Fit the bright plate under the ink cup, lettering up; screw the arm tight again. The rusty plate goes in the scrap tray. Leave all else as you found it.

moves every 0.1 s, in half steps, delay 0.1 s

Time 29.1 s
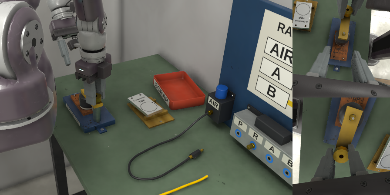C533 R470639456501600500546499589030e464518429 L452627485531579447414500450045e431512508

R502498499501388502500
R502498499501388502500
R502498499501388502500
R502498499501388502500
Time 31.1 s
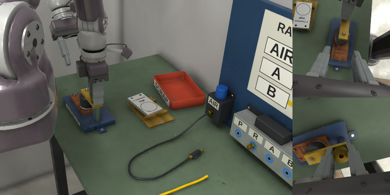C533 R471639456501600501557501418030e464518428 L452627485531579447414500450045e431512509

R499498498498398501511
R499498498498436501500
R499498498498476501500
hold
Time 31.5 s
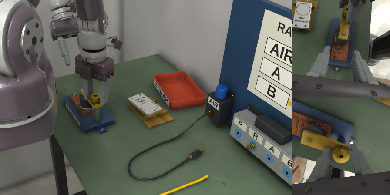C533 R471639456500600501589500454041e464518429 L452627485531579447414500450045e431512508

R500498496500508500500
R498498496500546500500
R498498496499588498500
R499500498499608498500
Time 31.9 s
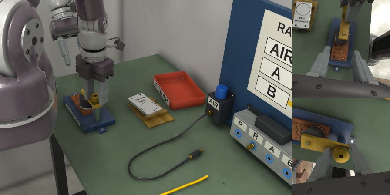C533 R471639456500600500576500435041e464518429 L452627485531579447414500450045e431512508

R499500498500610500500
R499498498500610500500
R499498498500610500500
R499498498499610498500
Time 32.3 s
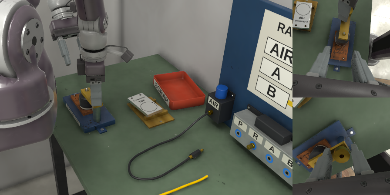C533 R471639456500600500505500400041e464518429 L452627485531579447414500450045e431512508

R499498498499610498500
R499498498500610500500
R499498498500610500500
R500498496499610498500
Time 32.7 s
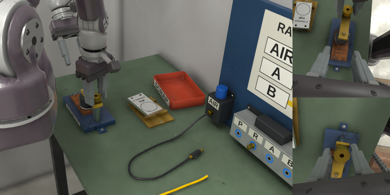C533 R471639456500600500423500436041e464518429 L452627485531579447414500450045e431512508

R498498496499612498500
R499498498500610500500
R499498498500610500500
R499500498500610500500
